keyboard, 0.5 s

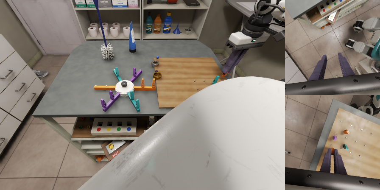R 392 375 463, 0 100 0, -97 0 -23, 10. L -328 274 17, 0 100 0, 95 0 -33, 40. Base. Head -42 50. Camera 451, 0 77 64, 100 0 0

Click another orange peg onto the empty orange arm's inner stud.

R> a113 r19 s11 q15 x10
